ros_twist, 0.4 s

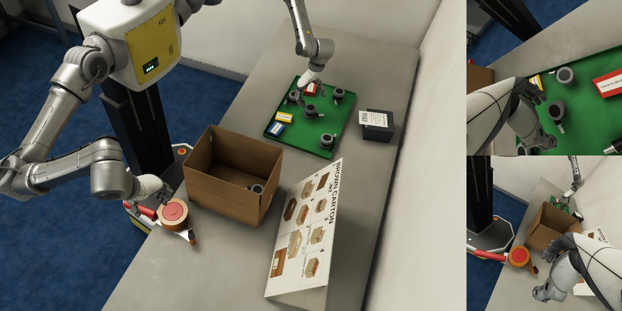R 462 -422 1083, -2 -17 -98, 11 98 -17, 60, tips 12 13 134, 25 89 135, 6 89 136, -11 89 131. L 567 418 893, 47 13 -87, 67 60 45, 74, tips 11 -6 134, 25 -96 135, 6 -96 135, -11 -97 131. Base. Camera 964 -682 1992, -36 48 -80, 81 59 -1

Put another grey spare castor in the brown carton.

right_twist: {linear: {x: 0.000, y: -0.001, z: 0.000}, angular: {x: 0.00, y: 0.00, z: 0.00}}
right_gripper: {position: 0.060}
right_thumb: {thumb_x: 0.000, thumb_y: 0.000, thumb_z: 0.000}
right_index: {index_x: 0.000, index_y: 0.000, index_z: 0.000}
right_middle: {middle_x: 0.000, middle_y: 0.000, middle_z: 0.000}
right_ring: {ring_x: 0.000, ring_y: 0.000, ring_z: 0.000}
left_twist: {linear: {x: -0.001, y: -0.001, z: -0.022}, angular: {x: 0.00, y: 0.00, z: 0.00}}
left_gripper: {position: 0.074}
left_thumb: {thumb_x: 0.000, thumb_y: 0.000, thumb_z: 0.000}
left_index: {index_x: 0.000, index_y: 0.000, index_z: 0.000}
left_middle: {middle_x: 0.000, middle_y: 0.000, middle_z: 0.000}
left_ring: {ring_x: 0.000, ring_y: 0.000, ring_z: 0.000}
cmd_vel: {linear: {x: 0.000, y: 0.000}, angular: {z: 0.000}}
